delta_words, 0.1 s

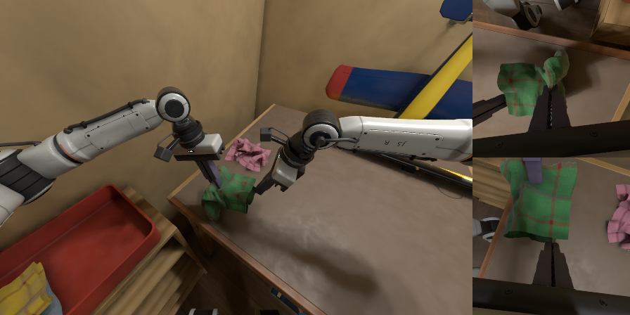R 75 420 279, -33 94 10, 39 4 92, 2. L -61 401 288, 27 96 -8, -93 28 25, 3. Base. Head 0 45. Camera 1311, 0 71 71, 100 0 0

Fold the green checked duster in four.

R right 3 up 20 away 2 tipaway 1 ccw 1 tipleft 5 close 2 L right 2 up 19 near 1 tipaway 2 tipleft 8 close 3 B500500500 E501500
